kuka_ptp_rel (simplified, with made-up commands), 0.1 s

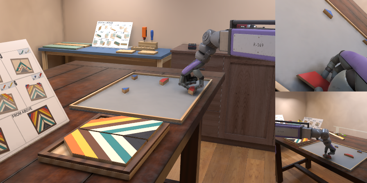R joints 50 87 48 20 -70 -52, 461 -389 19, -20 1 -98, 98 -3 -20, 5, tips 18 29 104, 19 63 104, 6 35 84, -8 31 76, -18 32 68. Torso joints 680. Base. Camera 227 983 392, 32 -91 -27, -94 -33 1

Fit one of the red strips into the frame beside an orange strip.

PTP_REL {A1 -0.08, A2 0.68, A3 -0.2, A4 -0.10, A5 -0.61, A6 0.32}
GRIP(0.0)
SET_thumb({thumb_x -0.1, thumb_y 1.9, thumb_z -0.5})
SET_index({index_x 0.1, index_y -1.5, index_z -0.2})
SET_middle({middle_x 0.1, middle_y -1.2, middle_z -2.0})
SET_ring({ring_x 0.1, ring_y -0.7, ring_z -2.1})
SET_little({little_x 1.0, little_y -0.1, little_z -2.2})
